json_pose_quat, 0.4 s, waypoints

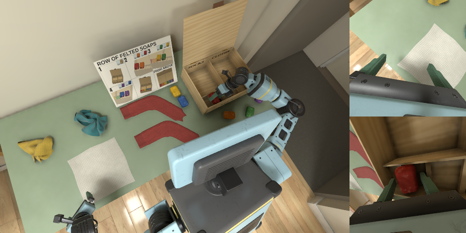R 475 -321 916, 0 42 -91, -3 -91 -42, 64. L 306 545 937, 44 25 -86, 50 -86 0, 110. Base. Camera 268 181 1868, 21 -23 -95, -49 -87 10
{"right": {"position": [0.475, -0.321, 0.916], "rotation": [0.216, -0.976, 0.014, 0.001], "gripper": 0.064}, "left": {"position": [0.306, 0.545, 0.937], "rotation": [0.068, -0.932, -0.251, -0.253], "gripper": 0.110}, "base": [0.000, 0.000, 0.000]}

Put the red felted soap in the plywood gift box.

{"right": {"position": [0.475, -0.321, 0.917], "gripper": 0.061}}
